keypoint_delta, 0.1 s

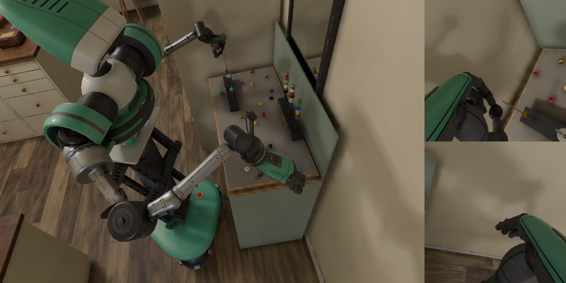R 92 707 392, 0 100 0, 97 0 -23, 96, tips 15 -12 123, 21 106 124, 4 106 125, -13 107 122, -28 104 102. L -78 830 1221, 2 100 3, -47 3 -88, 11, tips 17 -27 107, 18 -62 108, 6 -44 70, -10 -40 62, -21 -40 56. Base. Camera 1865, -11 78 61, 99 14 0

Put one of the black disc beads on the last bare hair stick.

R500500500 L518489507501501504496501497t500499499i500501499m500500501r500500501l500500500 B500500500
